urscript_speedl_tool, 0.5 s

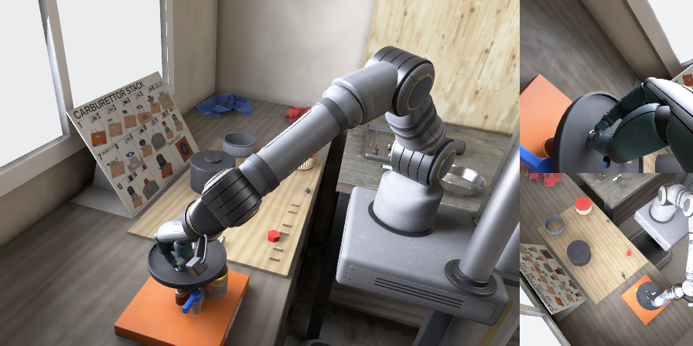R -97 463 481, 8 99 15, -89 0 46, 0, tips 15 31 103, 14 47 104, 6 38 53. Base. Camera 1430, 4 49 87, 100 -9 0

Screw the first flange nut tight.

speedl(in_tool([0.000, 0.000, 0.000, 0.13, 0.01, 0.72]), a=5)
rq_move(255)
set_thumb([0.000, 0.000, 0.000])
set_index([0.000, 0.000, 0.000])
set_middle([0.000, 0.000, 0.000])
set_base([0.000, 0.000, 0.000])
